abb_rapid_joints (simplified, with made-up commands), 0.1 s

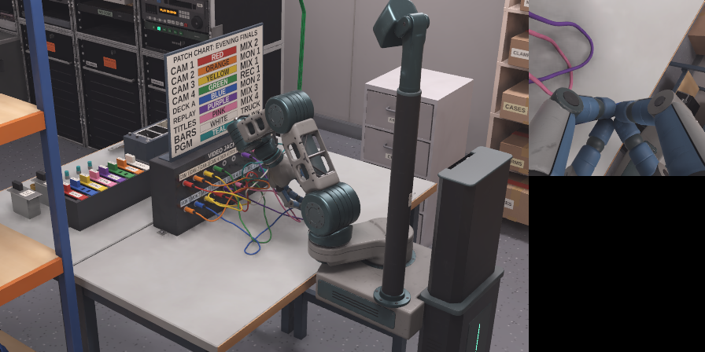R joints -60 68 28 105 58 58 128, 380 -76 944, -44 -39 -81, -90 16 41, 3, tips 0 -14 155, 9 0 153, 0 8 153, -17 0 157. Torso joints 576. Base. Camera -863 1605 2016, 58 -69 -43, -77 -64 0
MoveAbsJ [-59.6,68.4,28.4,104.7,57.8,58.1,127.8], v10, fine, tool0;
g_MoveTo 3.3;
Set_thumb [0.0,-14.3,155.3];
Set_index [9.2,0.0,153.1];
Set_middle [0.0,8.0,153.2];
Set_ring [-17.2,0.0,156.9];
Set_torso [576.4];
Set_base [0.0,0.0,0.0];

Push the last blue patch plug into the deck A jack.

MoveAbsJ [-56.9,61.9,21.6,105.0,66.8,59.3,114.3], v300, fine, tool0;
g_MoveTo 0.0;
Set_thumb [0.0,4.8,143.5];
Set_index [-14.5,0.0,136.1];
Set_middle [0.0,-15.5,135.8];
Set_ring [15.5,0.0,135.0];
Set_base [0.1,0.0,0.0];
